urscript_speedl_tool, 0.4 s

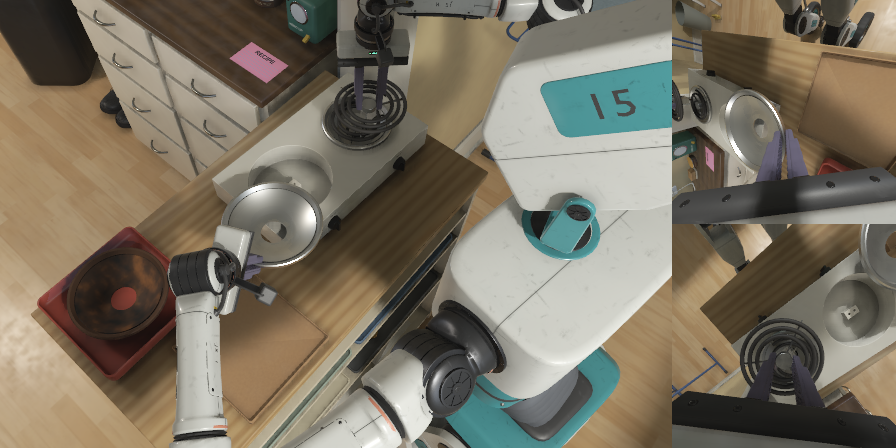R 65 874 810, 0 100 0, -100 0 -4, 29. L -148 909 459, 15 86 50, -24 52 -82, 8. Base. Camera 1043, 0 86 51, 100 0 0

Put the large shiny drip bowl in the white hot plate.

speedl(in_tool([0.000, 0.000, 0.000, 0.00, 0.00, 0.00]), a=5) # right
rq_move(255) # right
speedl(in_tool([-0.019, -0.191, 0.118, 0.00, 0.00, 0.00]), a=5) # left
rq_move(255) # left
set_base([0.000, 0.000, 0.000])
